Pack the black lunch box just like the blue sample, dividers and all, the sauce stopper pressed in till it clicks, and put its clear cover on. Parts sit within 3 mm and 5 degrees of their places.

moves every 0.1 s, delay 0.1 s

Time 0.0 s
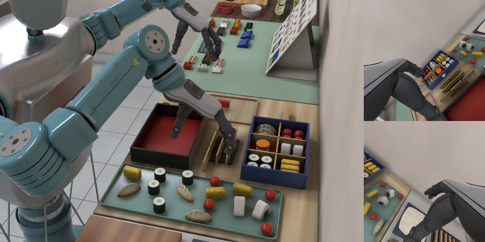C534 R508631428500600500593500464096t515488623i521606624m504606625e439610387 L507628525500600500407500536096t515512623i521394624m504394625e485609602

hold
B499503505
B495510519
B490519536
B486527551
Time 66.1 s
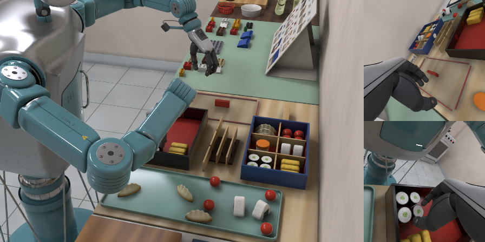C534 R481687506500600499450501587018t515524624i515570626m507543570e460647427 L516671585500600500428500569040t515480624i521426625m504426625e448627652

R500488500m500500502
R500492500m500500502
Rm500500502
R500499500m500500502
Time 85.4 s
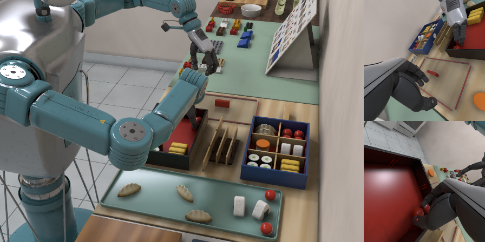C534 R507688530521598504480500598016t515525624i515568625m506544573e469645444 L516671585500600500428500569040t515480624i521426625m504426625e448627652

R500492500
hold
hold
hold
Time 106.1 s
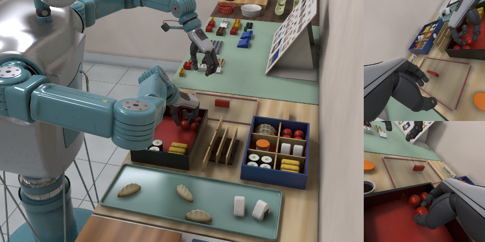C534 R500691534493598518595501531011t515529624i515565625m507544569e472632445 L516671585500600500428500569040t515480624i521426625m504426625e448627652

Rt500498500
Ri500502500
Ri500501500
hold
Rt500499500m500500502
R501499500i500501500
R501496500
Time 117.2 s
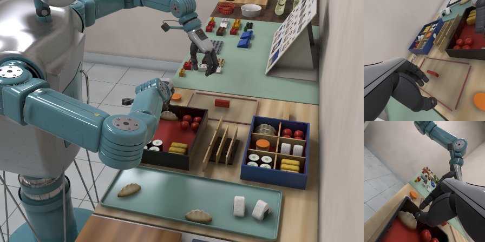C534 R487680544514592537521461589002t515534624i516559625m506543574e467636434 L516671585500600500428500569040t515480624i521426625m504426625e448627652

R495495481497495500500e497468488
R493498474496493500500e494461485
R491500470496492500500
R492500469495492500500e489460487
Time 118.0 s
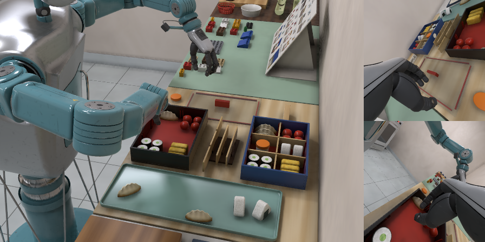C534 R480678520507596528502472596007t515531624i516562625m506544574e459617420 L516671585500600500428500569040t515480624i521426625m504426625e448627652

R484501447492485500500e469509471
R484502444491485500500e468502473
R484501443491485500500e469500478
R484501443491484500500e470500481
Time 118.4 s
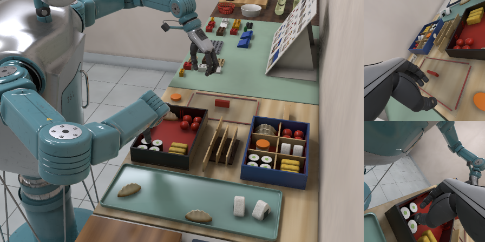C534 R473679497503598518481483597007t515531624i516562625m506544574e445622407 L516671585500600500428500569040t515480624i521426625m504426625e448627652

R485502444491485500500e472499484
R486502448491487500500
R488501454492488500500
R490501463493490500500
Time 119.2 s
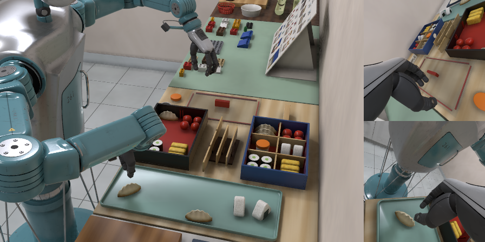C534 R463680463500600501453499588007t515531624i516562625m506544574e426622397 L516671585500600500428500569040t515480624i521426625m504426625e448627652

hold
R500500500
hold
hold
R501506499
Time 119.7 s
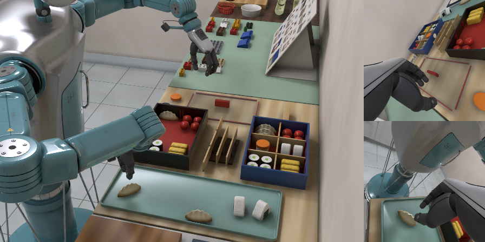C534 R463680462500600500452500588007t515531624i516562625m506544574e425622396 L516671585500600500428500569040t515480624i521426625m504426625e448627652

R501513499
R500519499
R500521499
R500517500
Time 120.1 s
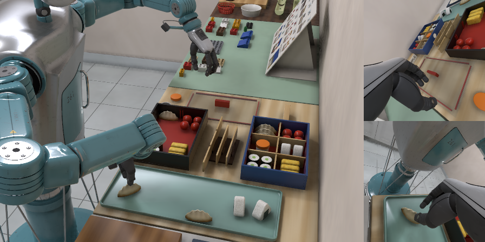C534 R463686461500600500452500588007t515531624i516562625m506544574e426624396 L516671585500600500428500569040t515480624i521426625m504426625e448627652

R500511500
R500505500
hold
R500500500
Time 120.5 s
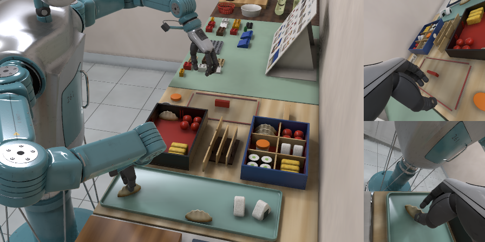C534 R463690461500600500452500588007t515531624i516562625m506544574e427626397 L516671585500600500428500569040t515480624i521426625m504426625e448627652

Rt500506500i500495500
hold
Ri500495500
Rt500505500i501495500
Rt500501500i500498500
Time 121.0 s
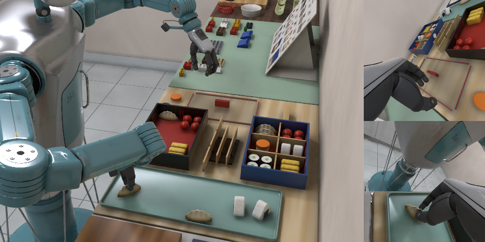C534 R463690461500600500452500588000t515536625i516558626m506544574e427626397 L516671585500600500428500569040t515480624i521426625m504426625e448627652

Rt501504498i501496498m500500498
Rm500500497
Rt501507498i501494498m500500497
Rt500506499m500500497
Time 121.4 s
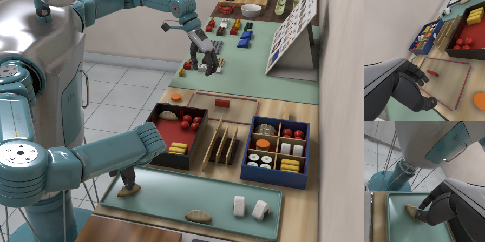C534 R463690461500600500452500588000t516537624i516556625m506544572e427626397 L516671585500600500428500569040t515480624i521426625m504426625e448627652

Rm500500497
hold
R500497500e500496500
R500491500e500494500
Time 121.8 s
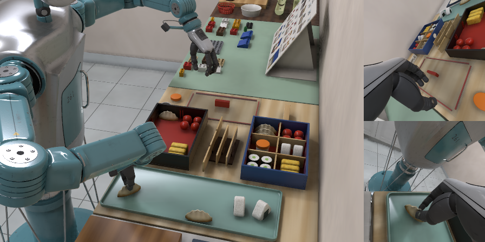C534 R463690461500600500452500588000t515537625i516556625m506544569e427626397 L516671585500600500428500569040t515480624i521426625m504426625e448627652

R500481502501500500500
R500470503
R503466510501502500500
R506472521501506500500
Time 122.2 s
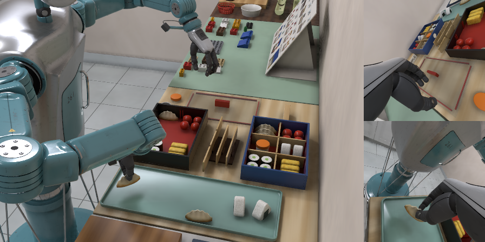C534 R463680462500600501453499588000t515537625i516556625m506544569e426623396 L516671585500600500428500569040t515480624i521426625m504426625e448627652

R510483534502510501500
R513492546503513501500e526492512
R514498553504515500500e531492517
R515500556504516500500
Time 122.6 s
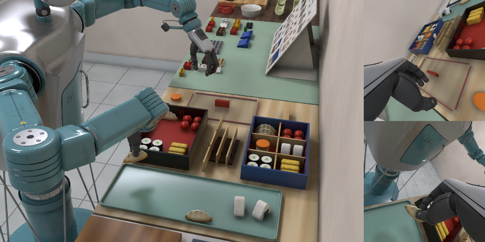C534 R468673478500600504467497594000t515537625i516556625m506544569e433620400 L516671585500600500428500569040t515480624i521426625m504426625e448627652

R516501556505517500500
R516501556505517500500e534493526
R515501556504516500500e534488529
R515500556504516500500e534486535
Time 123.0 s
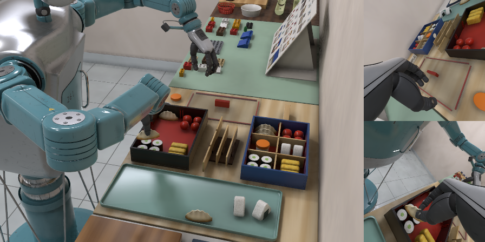C534 R475674503500600509491491599000t515537625i516556625m506544569e448617409 L516671585500600500428500569040t515480624i521426625m504426625e448627652

R515500555505516499500e531483539
R515501554505516499500
R514501550504515499500
R512502544503513500500
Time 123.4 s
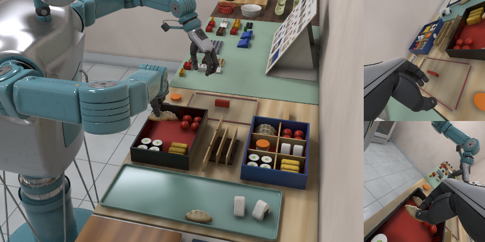C534 R481674526503599514514486598000t515537625i516556625m506544569e462610426 L516671585500600500428500569040t515480624i521426625m504426625e448627652

R510507534503510500500
R507514522503507499500
R504516511502504499500
R502513504
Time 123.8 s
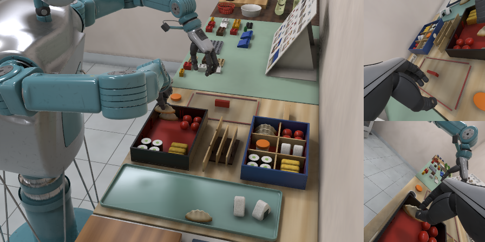C534 R485678539505598517526482595000t515537625i516556625m506544569e469610439 L516671585500600500428500569040t515480624i521426625m504426625e448627652

R501508501
R501504500
hold
hold
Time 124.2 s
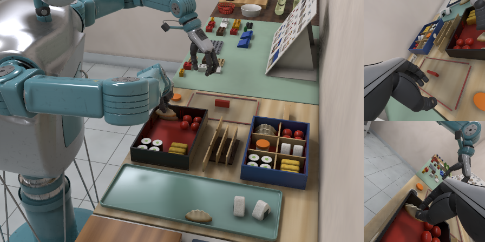C534 R485681539505598517527482595000t515537625i516556625m506544569e470615440 L516671585500600500428500569040t515480624i521426625m504426625e448627652

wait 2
R500506500499501501500
R499512501e502506502
R500515501500501501500e502510502
R500515501e502512502
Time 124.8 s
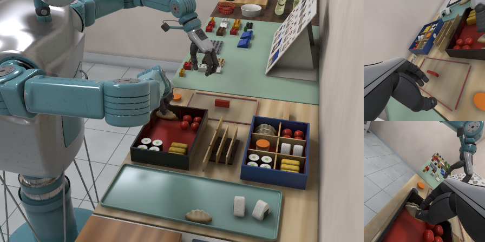C534 R485683540505599516528483595000t515537625i516556625m506544569e471616440 L516671585500600500428500569040t515480624i521426625m504426625e448627652

R500513501
R500509502t501504499i500497499
Rt500501500i500499500
Rt500499500i500501500
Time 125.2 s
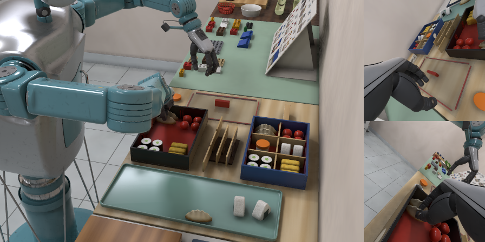C534 R485688540504598517528483594000t515537625i516556625m506544569e471620441 L516671585500600500428500569040t515480624i521426625m504426625e448627652

Ri500501500
Rt500498500i500502500
Rt500498500
hold
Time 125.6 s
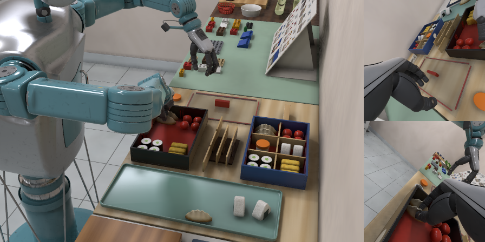C534 R485688540504598517528483594000t515536625i516558626m506544569e471621441 L516671585500600500428500569040t515480624i521426625m504426625e448627652

hold
hold
R501496500
R501492500
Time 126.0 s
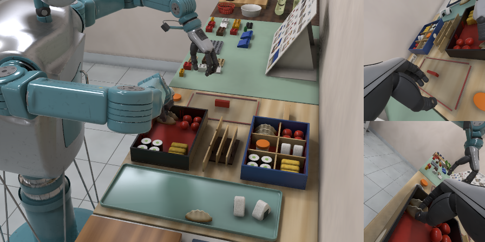C534 R485689540504598517528483594002t515534625i516559626m506544569e471621441 L516671585500600500428500569040t515480624i521426625m504426625e448627652

R500489500m500500501
R499487500m500500502
R500488500
R500492500m500500502
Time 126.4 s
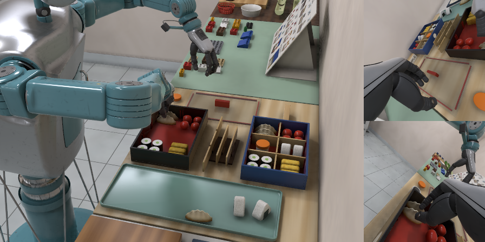C534 R485684540504598517528483594002t515534625i516559626m506544570e471617441 L516671585500600500428500569040t515480624i521426625m504426625e448627652

Rm500500502
R500499500m500500502
Rm500500502
Rm500500502
R500499500
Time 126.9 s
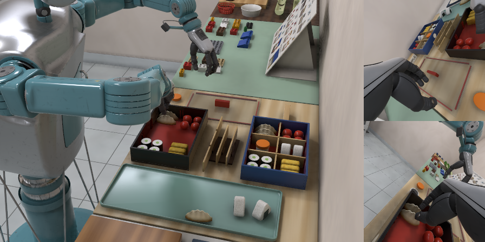C534 R485682540504598517528483594002t515534625i516559626m506544573e471615441 L516671585500600500428500569040t515480624i521426625m504426625e448627652

R500494500
R501489498t500499500i499502500
R503490488499500500500t500497500i499503500
R505495476498499500500
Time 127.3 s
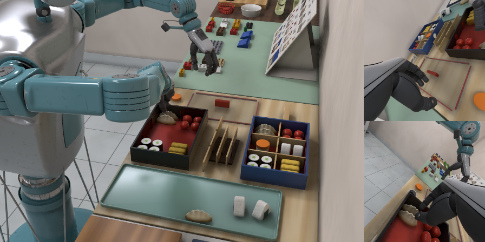C534 R486679539504599517528483594003t515534625i516560626m506544574e470613441 L516671585500600500428500569040t515480624i521426625m504426625e448627652

R509499461498499501500
R512500449498498501500
R513501443497498501500
R513501441497498500500
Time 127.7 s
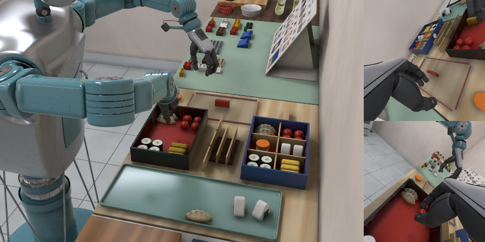C534 R490678521503599514527486595006t515531625i515562626m506544574e464609429 L516671585500600500428500569040t515480624i521426625m504426625e448627652

R513501440497498500500e471517461
R514501440496497501500e471516466
R514501441496497501500e473513473
R514501440497497501500e475510478
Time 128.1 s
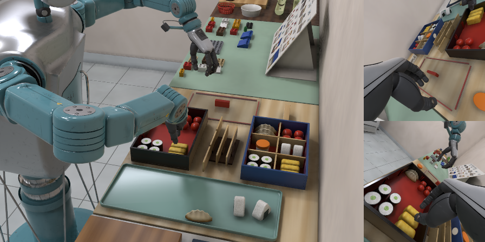C534 R495679495502600509524490597007t515531625i515562626m506544574e451615412 L516671585500600500428500569040t515480624i521426625m504426625e448627653

R514501440497498500500e476508481
R514502440496498500500e481507486
R514501441496498500500e485505490
R513501441496498501500e489504493
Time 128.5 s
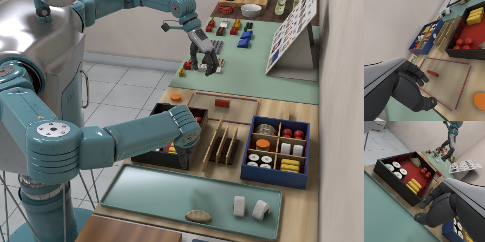C534 R501679469501600505521495598007t515531625i515562626m506544574e441619404 L516671585500600500428500569040t515480624i521426625m504426625e448627652

R513501445497498501500e493502496
R512501450497498501500
R510501459497498500500
R507501469
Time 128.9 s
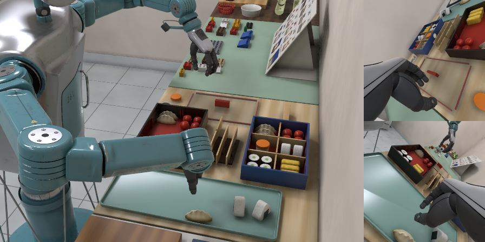C534 R506680446500600502518498598007t515531625i515562626m506544574e438621402 L516671585500600500428500569040t515480624i521426625m504426625e448627652

R505500479498499500500
R503500487
R502500495
R501500499
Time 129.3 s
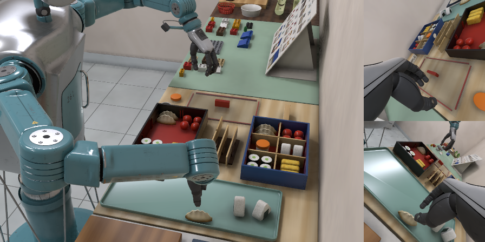C534 R508680438500600500517500599007t515531625i515562626m506544574e438622402 L516671585500600500428500569040t515480624i521426625m504426625e448627652

R500500500
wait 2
R500506500
R500513500
R500519500
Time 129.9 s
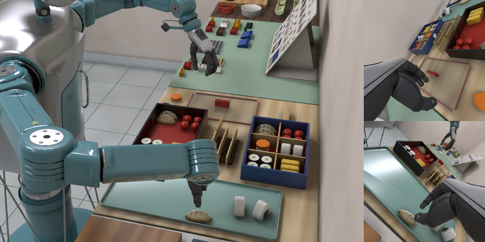C534 R508681437500600500517500599007t515531625i515562626m506544574e438622402 L516671585500600500428500569040t515480624i521426625m504426625e448627652

R500521500
R500517500
R500511499e502501501
R500505500
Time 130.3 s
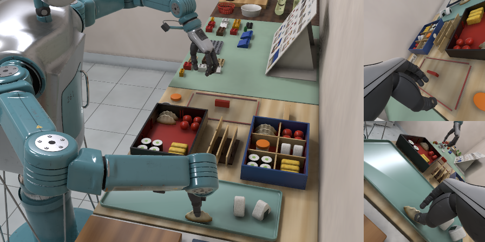C534 R508689437500600500517500599007t515531625i515562626m506544574e439625403 L516671585500600500428500569040t515480624i521426625m504426625e448627652

R500501500
hold
Rt500505500i500496500
Rt500507500i501493500
